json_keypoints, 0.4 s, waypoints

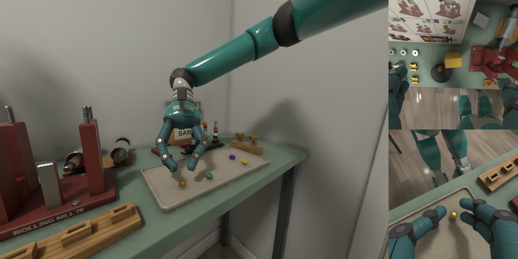R 383 -169 833, -55 32 -77, 46 89 4, 18, tips 0 -18 146, 12 17 146, -12 17 147. L 509 225 1079, 0 0 -100, 0 -100 0, 126, tips 0 75 145, 12 -74 147, -12 -74 147. Base. Head -34 10. Camera 170 -52 946, 81 -55 -18, -56 -83 0
{"right": {"points": [449.5, -207.5, 925.9, 374.7, -186.1, 832.5, 392.3, -151.9, 834.2], "thumb": [0.0, -18.4, 145.8], "index": [11.5, 17.0, 146.4], "middle": [-11.5, 17.4, 146.6]}, "left": {"points": [509.2, 225.5, 1199.2, 509.2, 152.3, 1079.3, 509.1, 298.4, 1079.2], "thumb": [0.0, 75.1, 145.4], "index": [11.5, -74.0, 146.6], "middle": [-11.5, -74.0, 146.6]}, "base": [0.0, 0.0, 0.000], "head": [-0.599, 0.183]}

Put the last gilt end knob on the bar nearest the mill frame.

{"right": {"points": [417.4, -198.7, 942.3, 368.5, -180.8, 832.4, 397.9, -155.2, 830.5], "thumb": [0.0, -18.4, 145.9], "index": [11.5, 16.7, 146.7], "middle": [-11.5, 18.1, 146.4]}, "left": {"points": [509.1, 225.3, 1199.2, 509.2, 152.2, 1079.2, 509.2, 298.3, 1079.2]}}
